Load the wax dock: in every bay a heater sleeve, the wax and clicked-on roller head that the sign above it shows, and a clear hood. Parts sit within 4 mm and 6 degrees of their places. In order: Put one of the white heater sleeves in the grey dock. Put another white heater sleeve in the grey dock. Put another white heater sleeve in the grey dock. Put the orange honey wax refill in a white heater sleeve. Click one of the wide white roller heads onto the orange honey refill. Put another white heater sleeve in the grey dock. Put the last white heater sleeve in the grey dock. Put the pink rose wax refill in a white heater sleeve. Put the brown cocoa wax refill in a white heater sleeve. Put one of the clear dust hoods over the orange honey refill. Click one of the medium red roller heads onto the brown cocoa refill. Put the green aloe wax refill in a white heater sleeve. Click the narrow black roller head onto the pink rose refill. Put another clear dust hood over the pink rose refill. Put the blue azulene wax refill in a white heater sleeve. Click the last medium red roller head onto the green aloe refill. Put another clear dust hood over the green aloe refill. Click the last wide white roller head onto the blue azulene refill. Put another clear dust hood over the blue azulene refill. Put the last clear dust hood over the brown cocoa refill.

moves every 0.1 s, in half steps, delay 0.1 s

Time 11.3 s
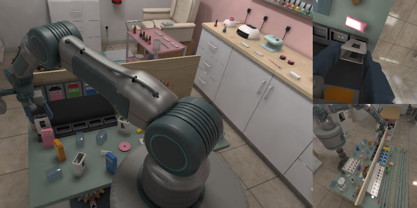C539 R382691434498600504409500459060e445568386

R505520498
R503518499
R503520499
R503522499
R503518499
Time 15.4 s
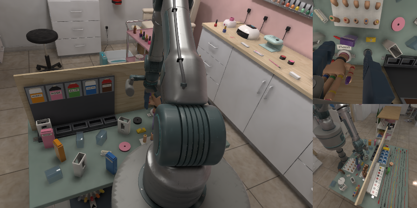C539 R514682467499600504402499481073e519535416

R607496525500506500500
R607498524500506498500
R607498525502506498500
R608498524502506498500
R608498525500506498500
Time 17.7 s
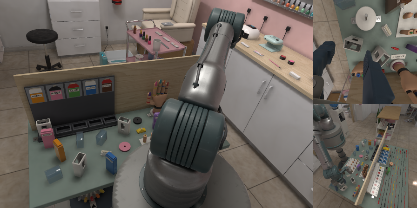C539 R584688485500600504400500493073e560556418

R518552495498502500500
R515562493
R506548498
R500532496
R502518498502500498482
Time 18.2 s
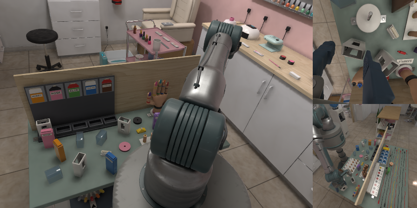C539 R587699485499600503400499494073e562566420

R504506498
R506500498
hold
hold
hold
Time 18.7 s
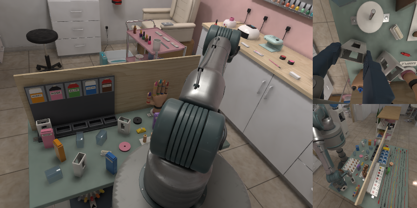C539 R587702485500600503400500494060e563569420

R500496496500500500493
R500496496500500500504
hold
hold
R496470496
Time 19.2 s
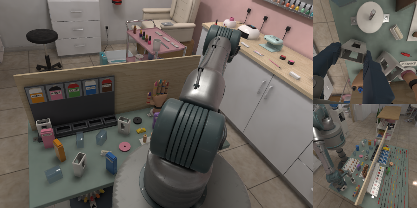C539 R587702484500600503400500494060e563569420

R489444489
R465428474
R441434454
R421446445500498500500
R413458443
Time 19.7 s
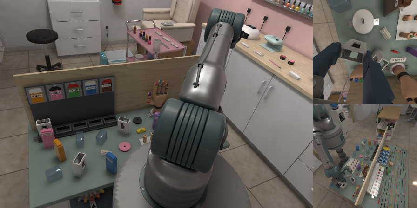C539 R581690480500600504400501494060e559553418

R409466442
R408468444498498502500
R405470446
R403472451
R401474454500498500500
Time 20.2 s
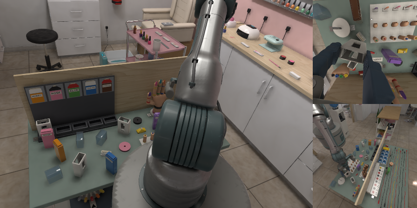C539 R557682466500600504400500492060e546535415

R399474458500496500500
R399476462500494502500
R397478467498494502500
R395480469
R394480474500494500500
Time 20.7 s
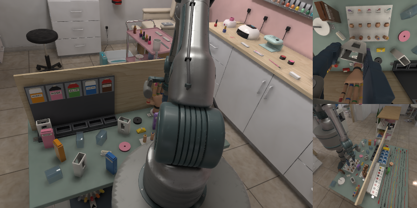C539 R530676456500600504401500489060e529526411

R394484476500494500500
R394486478500494502500
R392488481500494502500
R391490482500492502500
R391492485500492500500
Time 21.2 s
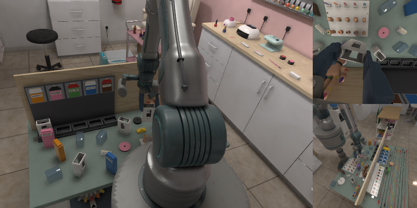C539 R502673451500600503401500484060e510522407

R391492487502492500500
R390496487502492502500
R393500486500492502500
R392502488500492502500
R392504489500492502500
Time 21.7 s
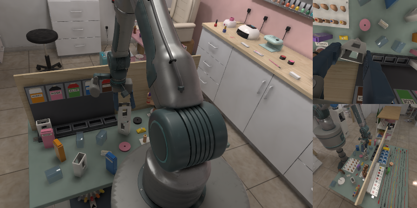C539 R473672448500600503403501477060e492524403

R391510489500492500500
R391514490502492501500
R391516490501492502500
R393518489501492502500
R394520490499492502500
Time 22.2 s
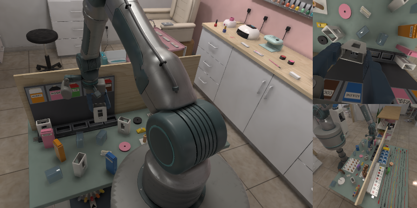C539 R444676445499600504405501470060e475532399

R394520490500490500500
R393520491502492501500
R395522489501492503500
R398526491501492503500
R408532494501492503500
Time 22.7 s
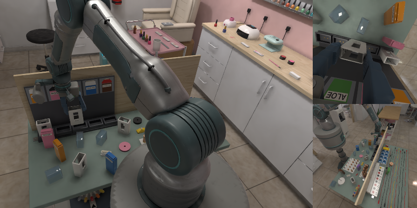C539 R416682443499600503407501463060e460545395

R435536495502494501500
R465536496
R488520497
R498504499499500502500
hold
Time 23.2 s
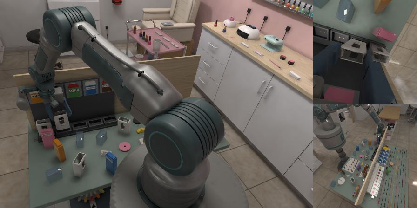C539 R401691442499600504409501459060e452560393

hold
R503498499
hold
hold
R505498498
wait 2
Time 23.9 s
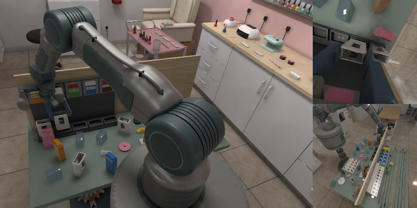C539 R401691442499600503409500459060e453560393

hold
R500504500
R497512501
R497518501
R500518500
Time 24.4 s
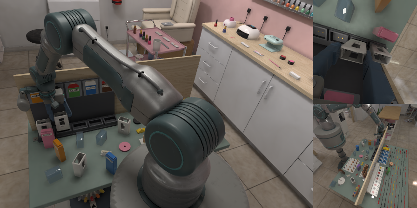C539 R401693443499600503409500459060e452561393

R503520499
R503522497
R503518499
R501510498
hold
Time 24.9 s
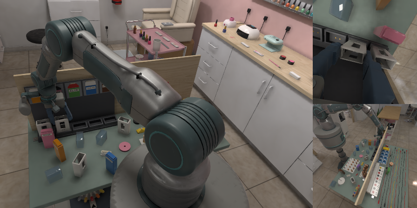C539 R401699443499600503409500459060e452567394

hold
hold
R503498499500500500510
R503498499500500500506
hold
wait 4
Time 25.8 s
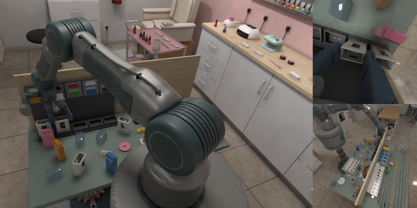C539 R401699443499600503409500459067e452567394

hold
R501492498
R499468497
R503440497
R525428502500496500500
R556436507500492500500
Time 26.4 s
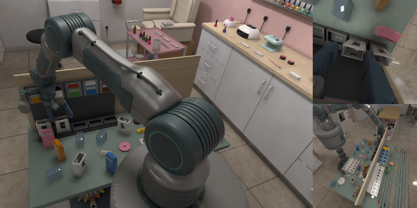C539 R401694443499600503409500459066e452562393

R586458515500488500500
R606478520500486500500
R615490521498484499500
R617492520500484500500
R616492519500484500500
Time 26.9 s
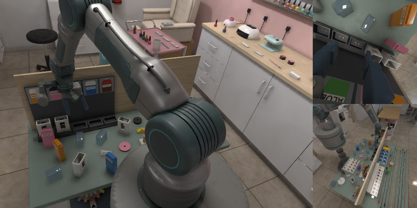C539 R422684447498600503414500449066e464546398

R616492518500486500500
R615494519501486498500
R614494519501484498507
R614494518501484498500
R613494519500484500500
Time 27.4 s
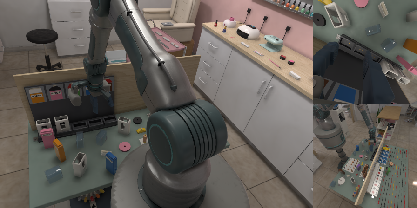C539 R452683452497600503422500438068e480538406

R614496518500484500500
R614498517501484499500
R614496520503484500500
R613494520503484500500
R612494521500482500500
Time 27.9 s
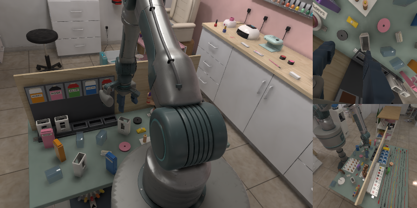C539 R482683458496600504432500427073e499534412

R612496521502482499500
R611498525502482499500
R612498525502480499500
R610496527500478500500
R611496530500478500500
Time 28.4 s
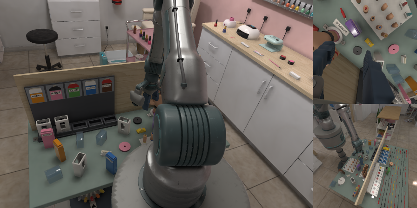C539 R512682465494600504445500416073e519534416

R610498532502476499500
R610500531502476499500
R609498532502476499500
R610498533502476499500
R608504532502476499500
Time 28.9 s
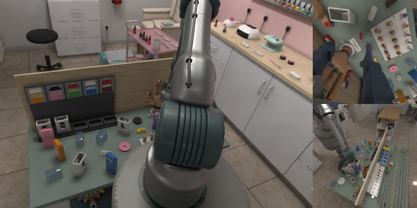C539 R541682474493600503465500406073e538539418

R600512528502478499500
R572522519499484498500
R542530511500490498500
R515520503
R504506499
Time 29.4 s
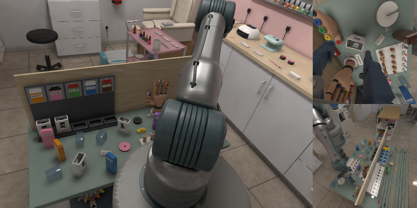C539 R563687480492600501481499402073e551550419

hold
hold
hold
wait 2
R497496496
hold
